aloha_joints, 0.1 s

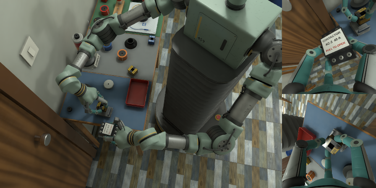R joints 63 35 -62 59 -123 114 -137, 547 -237 85, -24 44 -87, 42 -76 -50, 33, tips 0 -20 143, 25 10 145, -25 10 145. L joints 53 12 -56 77 -136 59 -120, 634 -92 131, 39 -69 -61, -87 -49 0, 32, tips 0 57 146, 4 -6 146, -5 -6 146. Torso joints 423. Base. Camera 687 216 1146, -27 -31 -91, -70 71 -3
[0.926, 0.204, -0.974, 1.344, -2.382, 1.033, -2.096, 0.22, 0.000, 0.057, 0.146, 0.004, -0.006, 0.146, -0.005, -0.006, 0.146, 1.102, 0.608, -1.088, 1.028, -2.141, 1.990, -2.398, 0.23, 0.000, -0.020, 0.143, 0.025, 0.010, 0.145, -0.025, 0.010, 0.145, 0.423, 0.000, 0.000, 0.000]

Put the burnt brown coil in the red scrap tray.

[0.927, 0.205, -0.973, 1.347, -2.382, 1.035, -2.094, 0.33, 0.000, 0.003, 0.129, -0.039, 0.022, 0.086, 0.038, 0.022, 0.086, 1.060, 0.719, -1.021, 1.342, -2.124, 2.003, -2.175, 0.13, 0.000, -0.019, 0.143, 0.014, 0.007, 0.142, -0.014, 0.008, 0.141, 0.423, 0.000, 0.000, 0.000]
